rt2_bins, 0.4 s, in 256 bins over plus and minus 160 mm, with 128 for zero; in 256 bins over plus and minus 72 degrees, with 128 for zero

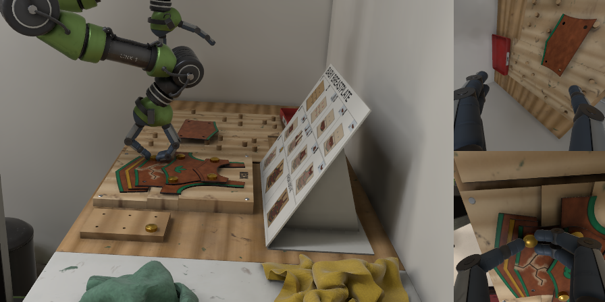R 369 -65 3, 1 1 -100, 100 -4 1, 13, tips 0 -15 129, 12 16 131, -12 14 130. L 442 269 196, 58 8 -81, -80 -11 -59, 126, tips 0 75 145, 12 -74 147, -12 -74 147. Base. Camera 465 -1261 453, 6 94 -33, 100 -5 4

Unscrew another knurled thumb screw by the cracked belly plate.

0 129 127 128 128 128 213 255 128 128 128 128 128 128 128 128 128 128 128 128 128 128 128 0 128 128 128 128 128 128 128 128 128 128 128 128
